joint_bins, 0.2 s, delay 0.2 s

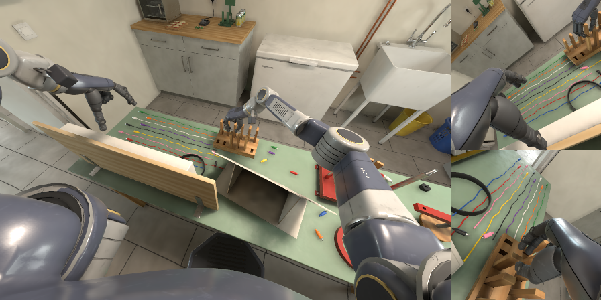R joints 1 76 -82 31 111 -58 -62, 627 58 921, 0 5 -100, 19 98 5, 20, tips 15 29 124, 24 64 125, 6 64 125, -10 40 66, -21 39 60. L joints 89 84 -51 107 91 -92 6, 402 383 1171, 0 0 -100, -98 17 0, 96, tips 15 12 123, 23 -106 124, 6 -106 125, -10 -40 66, -21 -39 60. Torso joints 618. Base. Camera 106 15 1469, 58 9 -81, 15 -99 0

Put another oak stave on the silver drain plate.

127 128 128 126 128 127 127 52 128 128 128 128 128 128 128 128 128 128 128 128 128 128 128 128 128 128 127 128 128 127 255 128 128 128 128 128 128 128 128 128 128 128 128 128 128 128 128 128 128 128
